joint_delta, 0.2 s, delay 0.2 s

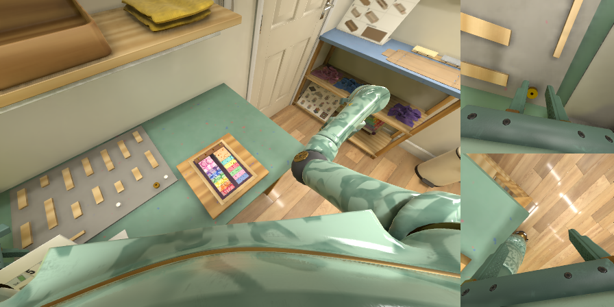R joints 44 -5 53 86 94 135 75, 438 -457 118, 0 0 -100, 0 -100 0, 110. L joints 26 99 -89 86 125 -30 -74, 144 646 51, 0 0 -100, -79 -61 0, 31. Torso joints 415. Base. Camera 109 -7 637, 51 -6 -86, -11 -99 0

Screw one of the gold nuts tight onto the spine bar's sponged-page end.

L519491463446601490393500 B500500500
